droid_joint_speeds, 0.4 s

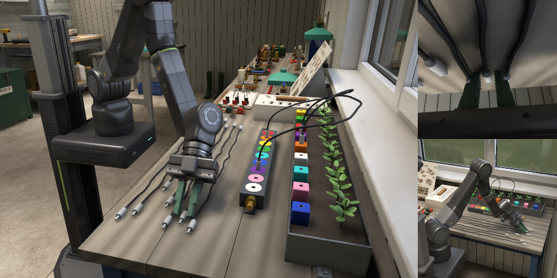R joints 32 53 98 -88 37 -43, 481 -427 866, -1 -71 -71, 100 -2 0, 19. Torso joints 453. Base. Camera 678 -957 1278, -24 89 -39, 97 25 -1

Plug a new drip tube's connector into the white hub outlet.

[0.00, 0.00, -0.01, 0.01, 0.00, -0.01, 1.00, 0.000, 0.000, 0.000, 0.000]
